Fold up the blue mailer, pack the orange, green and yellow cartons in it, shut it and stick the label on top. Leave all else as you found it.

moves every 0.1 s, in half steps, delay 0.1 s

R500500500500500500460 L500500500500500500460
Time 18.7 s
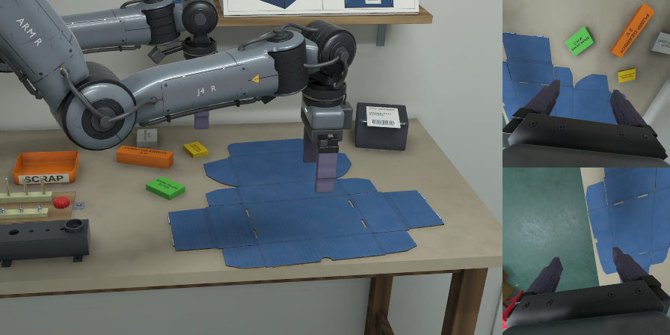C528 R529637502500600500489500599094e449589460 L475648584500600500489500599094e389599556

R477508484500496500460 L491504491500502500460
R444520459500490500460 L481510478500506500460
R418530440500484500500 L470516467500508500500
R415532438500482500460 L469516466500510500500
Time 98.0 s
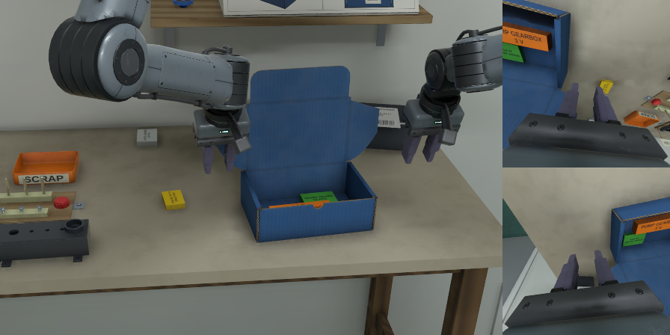C528 R581651547493594534402500479032e635556469 L488656544493594532403501476030e454571453

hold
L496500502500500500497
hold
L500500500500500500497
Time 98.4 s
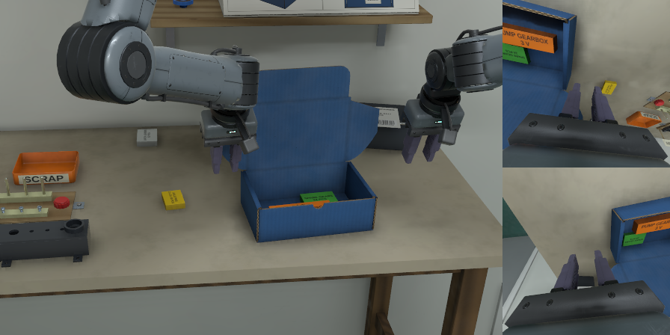C528 R581651547493594534402500479032e635556469 L489656544493594532403500476024e456572454

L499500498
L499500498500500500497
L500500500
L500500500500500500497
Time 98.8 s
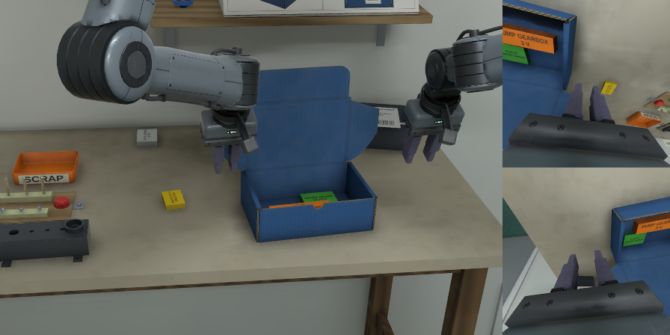C528 R581651547493594534402500479032e635556469 L489656544493594532403500476018e456572454

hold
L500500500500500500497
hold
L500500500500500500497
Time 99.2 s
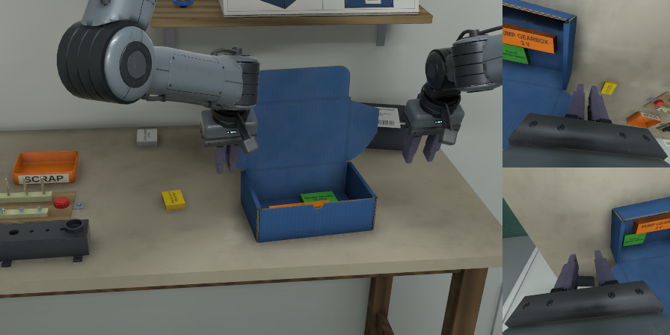C528 R581651547493594534402500479032e635556469 L489656544493594532403500476012e456572454

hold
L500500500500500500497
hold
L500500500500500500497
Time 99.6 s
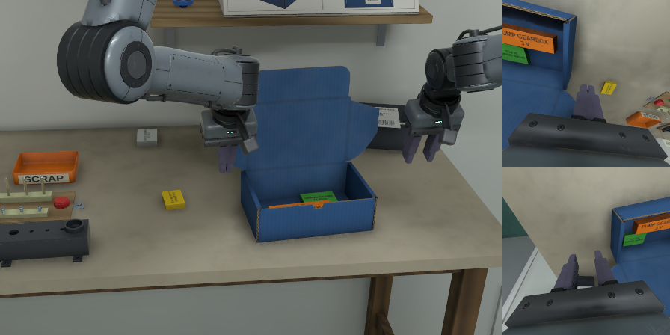C528 R581651547493594534402500479032e635556469 L489656544493594532403500476001e456572454

L482510504497500499540
L449530508495500498540
L424544512493498499540
L418546517490498498540
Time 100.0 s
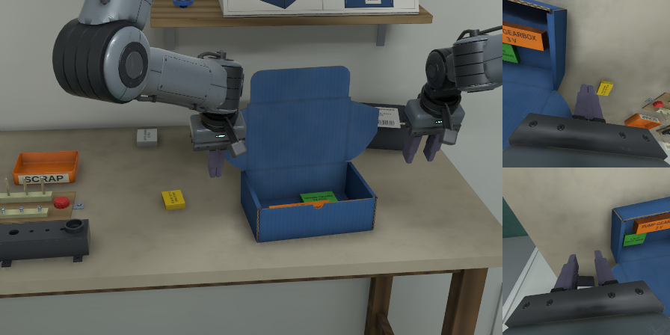C528 R581651547493594534402500479032e635556469 L482661545493595530403500476007e454572454

L425544527490498498540
L430544538490498498528
L445548549489498496500
L469550558489498496500
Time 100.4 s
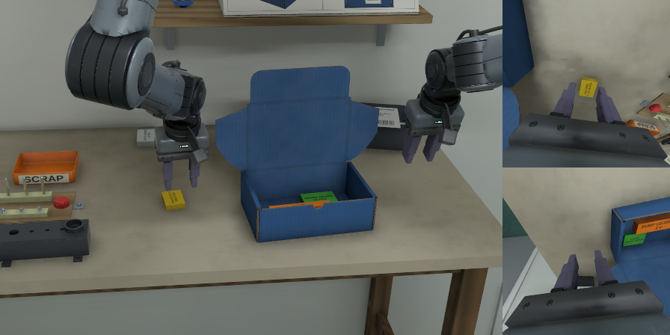C528 R581651547493594534402500479032e635556469 L465671552494597522403500474042e456575459

L491540548490500498500
L500518524
hold
hold
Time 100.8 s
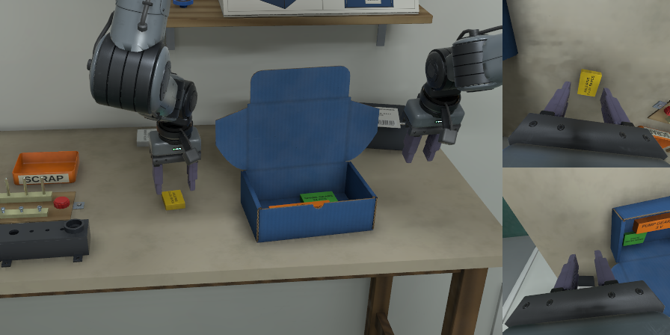C528 R581651547493594534402500479032e635556469 L463677560495598517403500474057e460582471

L500500500
hold
hold
hold
L496518502500500500497
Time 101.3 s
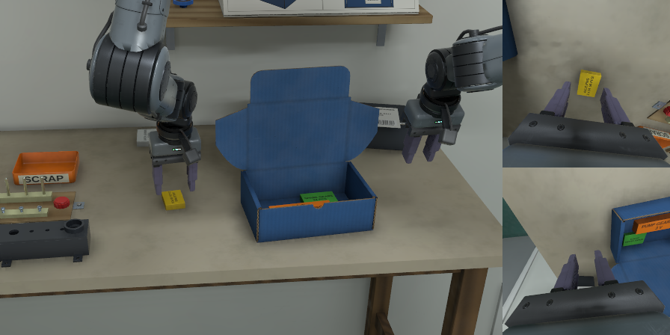C528 R581651547493594534402500479032e635556469 L463677560495598517403500474057e460582471

L495536502
L496534506
L498522505
L501512502
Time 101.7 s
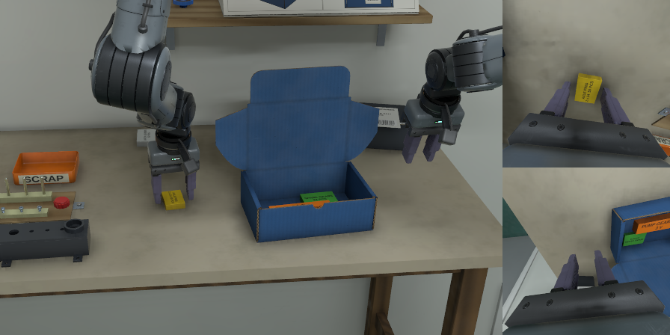C528 R581651547493594534402500479032e635556469 L462684561495598517403500474055e460583474

L500504500500500500497
hold
L500500500500500500497
L500500500
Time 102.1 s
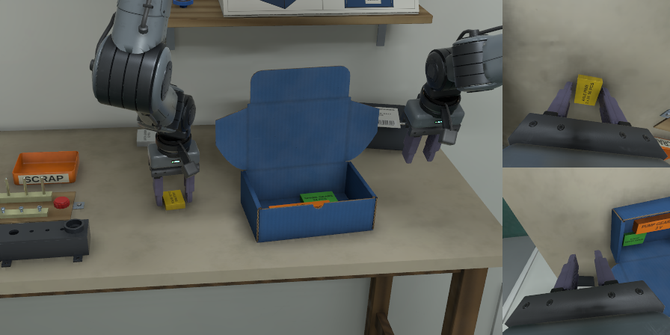C528 R581651547493594534402500479032e635556469 L462685561495598517403500474048e460583475

L500500500500500500497
hold
L500500500500500500497
hold
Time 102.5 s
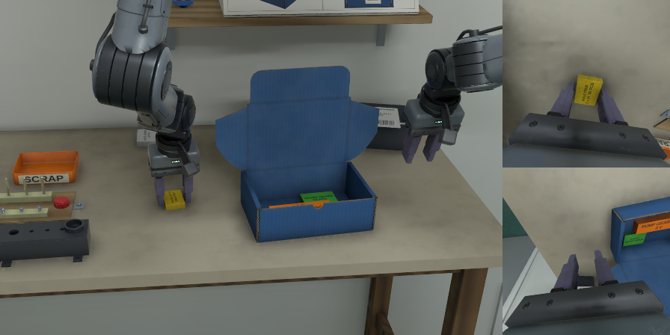C528 R581651547493594534402500479032e635556469 L462685561495598517403500474042e460583475

L500500500500500500497
hold
L500500500500500500497
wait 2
L502472484500502500500
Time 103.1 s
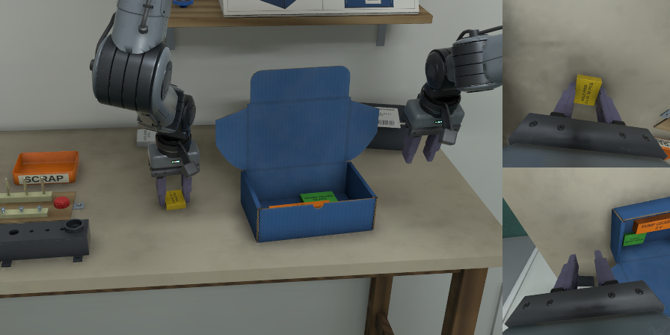C528 R581651547493594534402500479032e635556469 L462685561495598517403500474039e460583475

L507446466500502500497
L518438448500502500500
L534440439500502500500
L554446445500502500500
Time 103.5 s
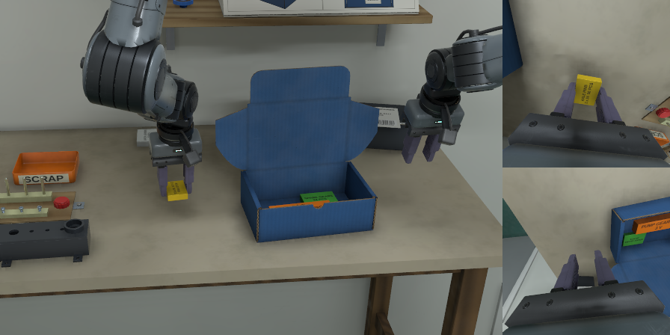C528 R581651547493594534402500479032e635556469 L465674553496598517403500475039e459580465

L572454454
L585458470500502500500
L589462479
L593466493500502500500
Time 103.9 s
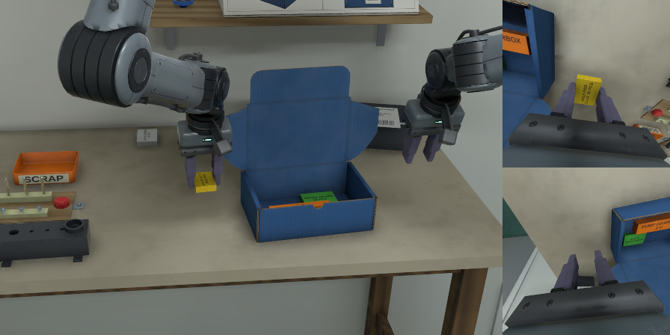C528 R581651547493594534402500479032e635556469 L481663544496598517403500477039e455574457

L596472503
L595482512500502500500
L595496516e505540590
L598508522e531540587
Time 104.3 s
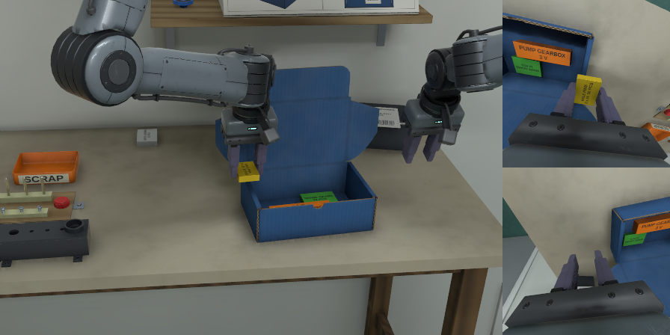C528 R581651547493594534402500479032e635556469 L502658545496598518402500478039e449578469

L590516525500502500500e547534571
L558512516e537520538
Le514506511
L499500498
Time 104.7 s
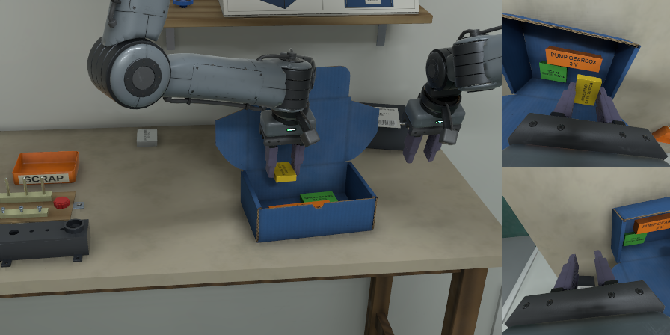C528 R581651547493594534402500479032e635556469 L517661549496598518402500479039e457585484

L498498501499500498500
hold
hold
L497512517
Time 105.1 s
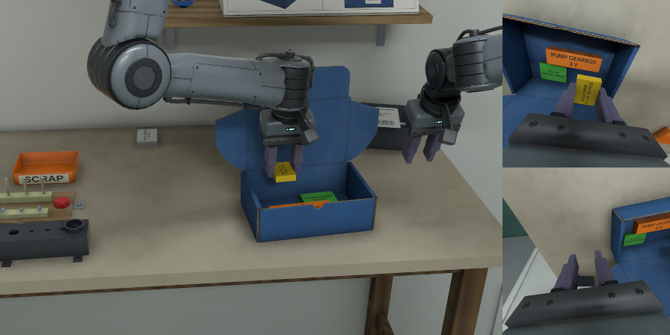C528 R581651547493594534402500479032e635556469 L517661549497598517402500479039e457585484

L493526534
L495542533
L495556522
L498572510
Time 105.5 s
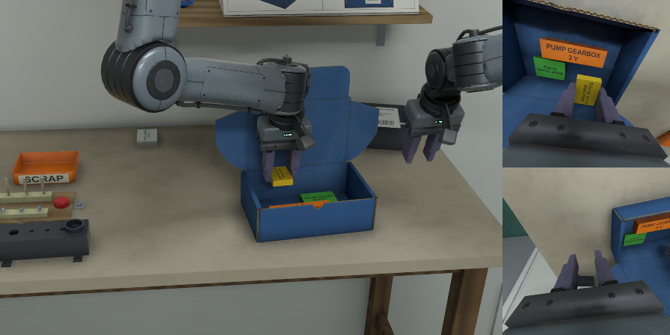C528 R581651547493594534402500479032e635556469 L516668555496598517402500479039e463586482

L499576503500500500510
L500562500
L499540498
L499518498
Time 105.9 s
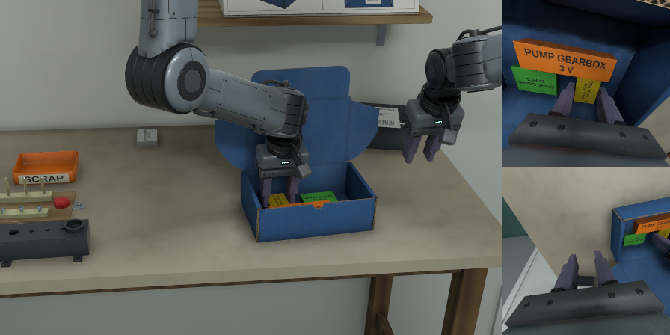C528 R581651547493594534402500479032e635556469 L516682555496599517402500479049e471587482

hold
L500500500
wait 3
R493490510502476504494 L501462497
R484480518502450505500 L503426492
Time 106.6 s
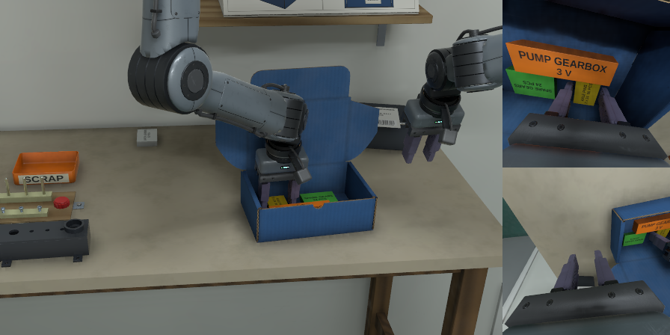C528 R581651547492594533403500477032e635556469 L515683555496598517402500479049e472587483

R484476523502440505500 L508410479
R481476522503440507500 L507406466503502501460e432494509
R480476520503440507500 L507402471509508500460e415492536
R481478522503442507500 L506400484517514499460e415492569
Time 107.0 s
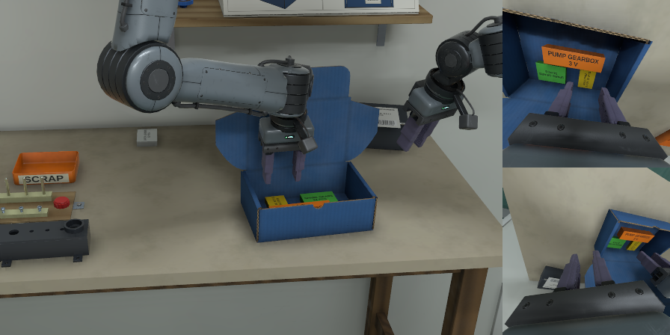C528 R577645552474592529422497438026e650554481 L517663550497598519402501480049e461586481

R481476526501442508500 L506398499526520499500e425490596
R483476530501440508500 L503400507530526499465e455492584
R483476536503440507500 L502400514532528499500e490498511
R483476541502440505500 L503400512535528500500e503498448
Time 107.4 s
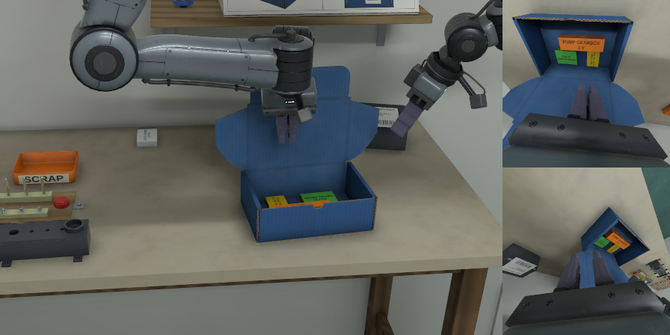C528 R573640558459590516457496410026e661555500 L518640551503592539400505498009e446584497

R483474549501440506500 L500398511536528501500e498490424
R484474562501440508500 L499398518536528501500e489480422
R485472568501442508500 L502400528535528500500e479476430
R486474566502446505500 L499408536532526499500e468476459
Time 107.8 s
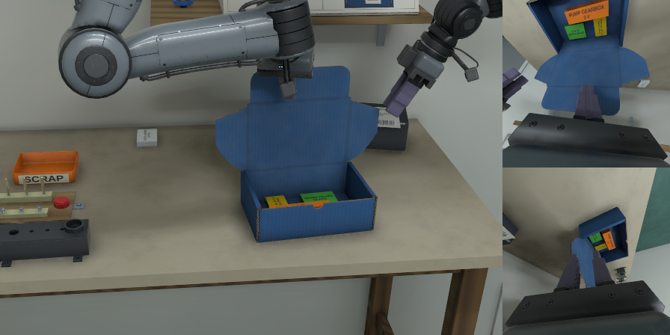C528 R570635570452588498500497400026e662560523 L519618554514580559402503520000e445582484

R488482543502466504500 L490440560523518498500
L484474582513508499500
R500500500 L482494591504502500500
L483500584
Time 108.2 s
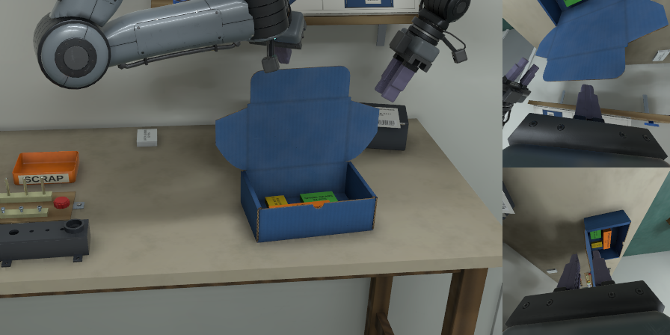C528 R568632577451587488521498402026e657563538 L517608568522571567405500531000e438578485

R501500502500500500500 L486500552
R500500500 L494500516
hold
hold
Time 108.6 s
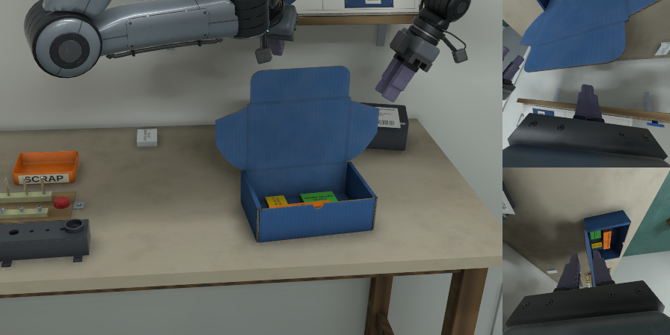C528 R568632577451587488521498402026e657563538 L515608577522571567405500530000e433577494

hold
hold
hold
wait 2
R488522497 L501518497
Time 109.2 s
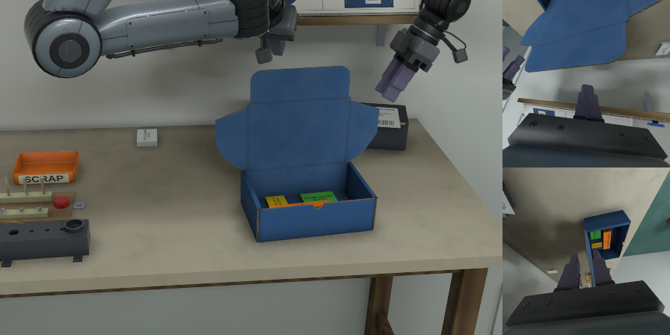C528 R568632577451587488521498402026e657563538 L515608577522571567405500531000e432577494

R475544494500500500492 L501538497
R469550490 L497546497
R473544493502498499500 L497542499
R485528496502498499492 L502526499
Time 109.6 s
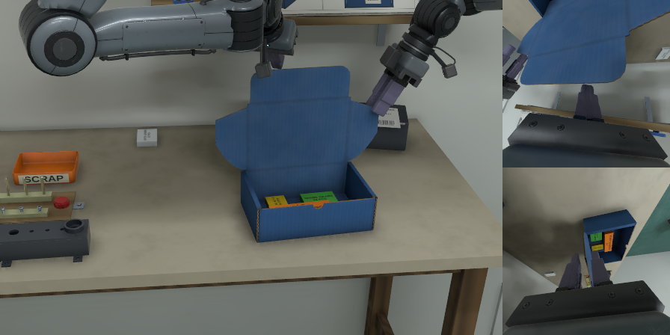C528 R563640576451587488521498402018e653567537 L515616577522571567405500530000e431576493

R496510500502500499492 Le494498507
R502500499500502500494
R500498500500500500496
R500500500500500500497
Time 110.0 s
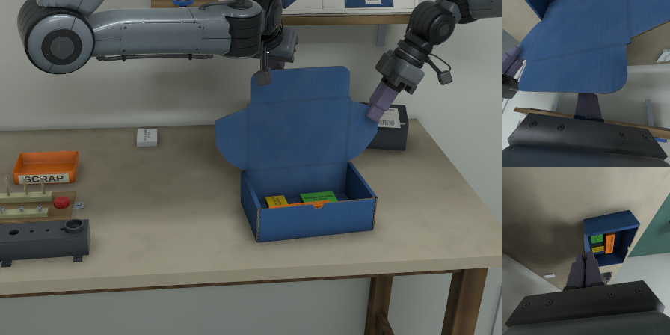C528 R562643575452587489521499402003e651569536 L515618577522571567405500531000e430575493

L500498496
R500500500500500500497 L505496476
L509494452
L515498441
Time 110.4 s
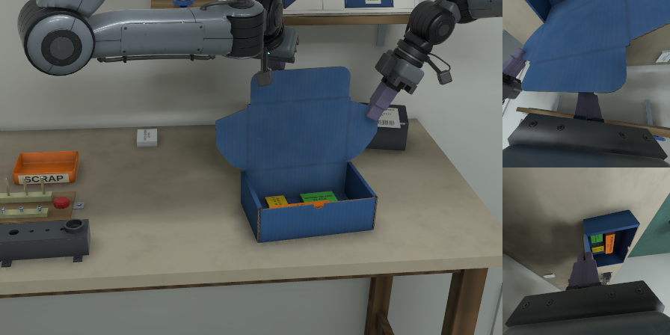C528 R562643576452587489521499402002e651569536 L515617573522571567405500531000e431576492

L515506441
L514520443
L509534448
L505550458
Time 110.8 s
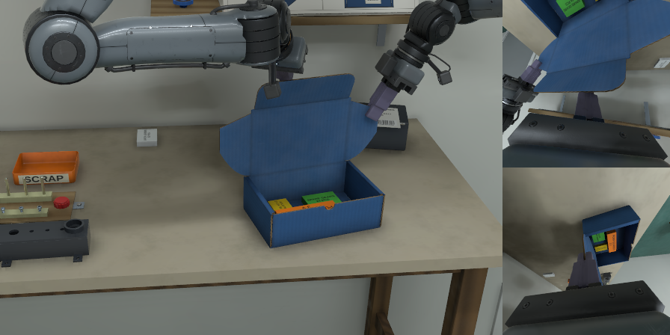C528 R562643575452587489522500402002e651569536 L519618561522570568405501531000e434576483

L501562469
L500568480
L496568491e496502511
L496566502e497504519
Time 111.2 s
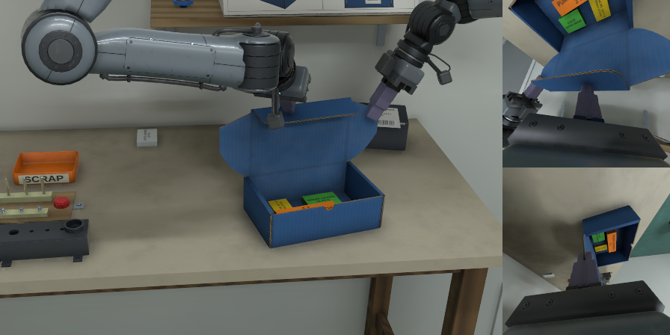C528 R562643575452587489522500402002e651569536 L520630555522570568405501530000e434575480

L496564506
L497544508
L496520500496502502526
L487492475497510503500
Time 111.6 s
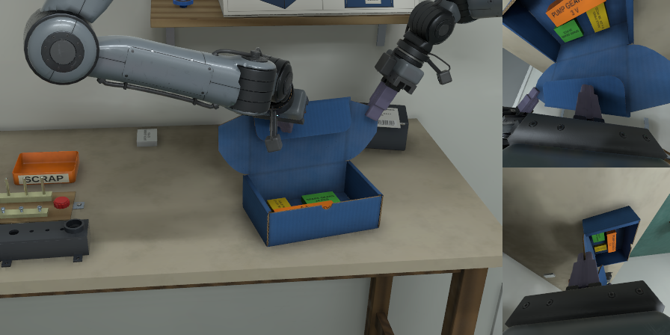C528 R562643576452587489521499402002e651569536 L519639556522570568405500531000e434576483

L472476447495520504500
L443470442493536508500
L418472456490550511500
L409476478490560511500
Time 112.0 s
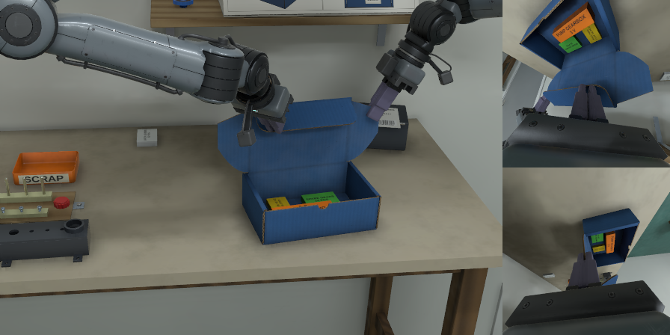C528 R562643575452587489521499402002e651569536 L511634546532574559413498550013e422567482

L415484497487564510500
L426494520487562510500
L436502542488560512500
L440506558488560512500
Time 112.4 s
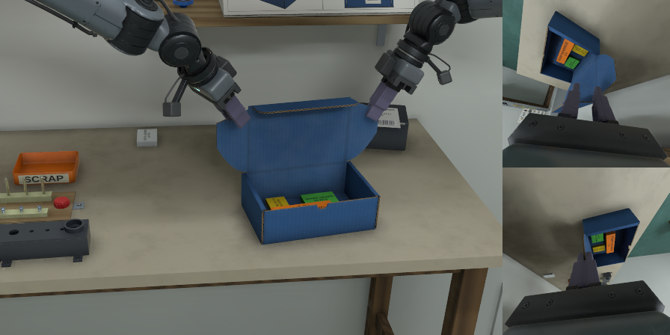C528 R562643575452587489521499402002e651569536 L494632547547581535445497583026e400541493

L438508567486562513500
L453504552489546509500
L478500525494520505500
hold
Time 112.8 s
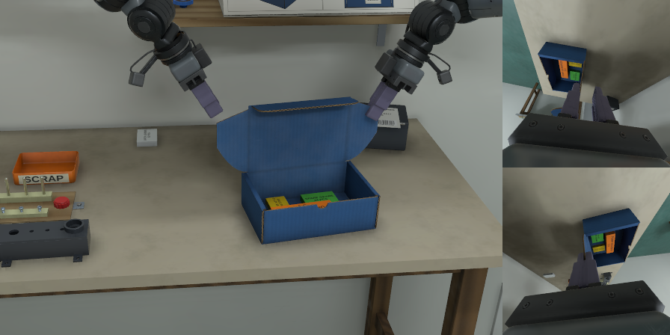C528 R562642576452587489521499402002e651569536 L484633559550586511478501598026e399539506

hold
hold
hold
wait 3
L507508492503496501500
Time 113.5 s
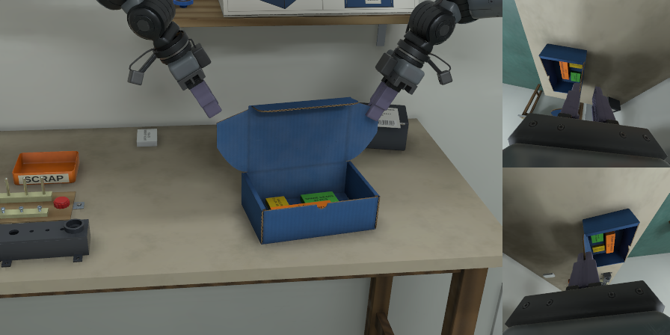C528 R562643575452587489521499402002e651569536 L484633559549587510479501598026e399539508

L515516484505494502500
L519524485505494502500
L520530495504496500492
L519534503e513524509
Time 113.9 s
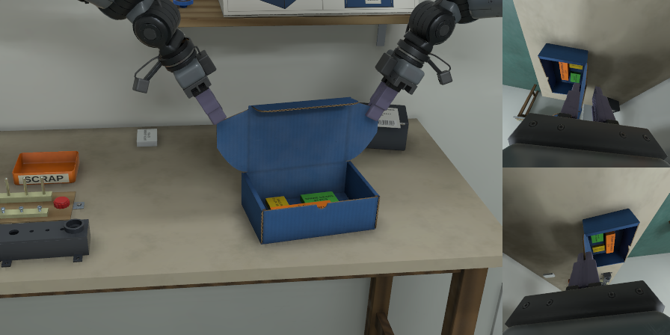C528 R562643575452587489521499402002e651569536 L486636556548587514476498597026e400541506

L520534504e514524516
L511520504
L504506500500500500492
hold
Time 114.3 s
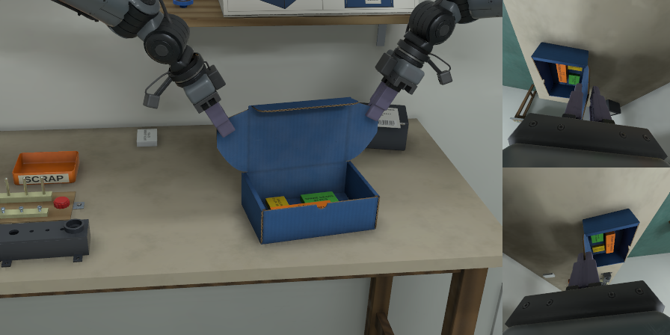C528 R562643575452587489521499402002e651569536 L490642557548586515475497597018e402546508

L498500501500500500496
hold
R499500498500504500500 L499500498500496500497
R501502488503524501500 L503500492500476500500
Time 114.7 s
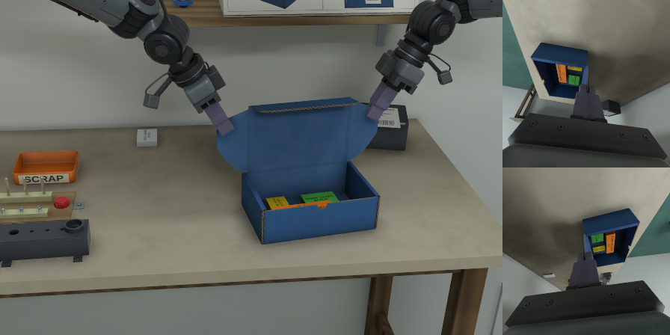C528 R562642575452587489521499402002e651569536 L490642557548586515475498597003e402546508

R504502479503544503500 L508502483502456499500
R502502471503554503500 L513502476502446499500
R499502474502556504500 L514502478501444497500
R495500478501556502500 L516502482499442498500
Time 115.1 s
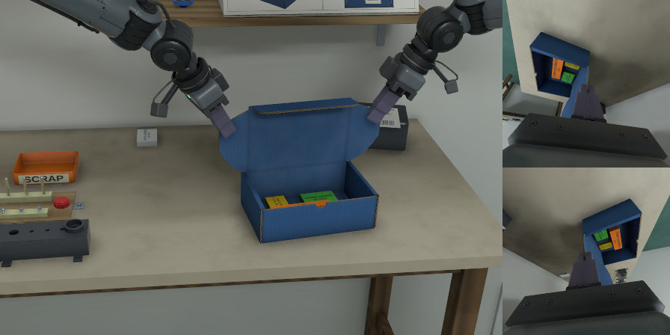C528 R562643572450586505494502400002e655566523 L491642554543586528450497586002e402546501

R493500479499554503500 L519502485499442498500
R490502478499554503500 L521502484501444497500
R488502479502556504500e457500394 L524502485501446497500
R486502478502556505500e443500394 L525502487503446497500
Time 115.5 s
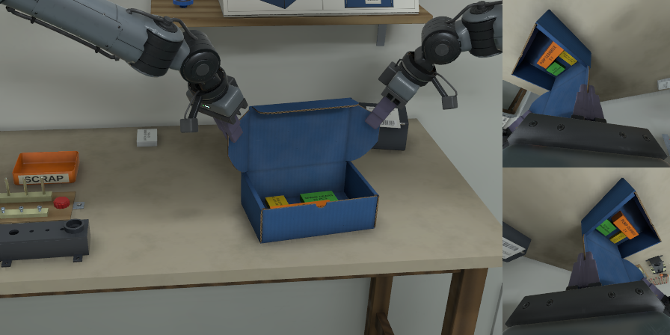C528 R561643567455586525454502411002e653565503 L494643551528586544418497557002e407553492

R486502478504554505500 L526502488505444498500
R485502481504554505500 L526504490505444498500
R485504481505554506500 L526504490505446498500e602572467
R481504482506554508500 L527504492507446497500e610564466
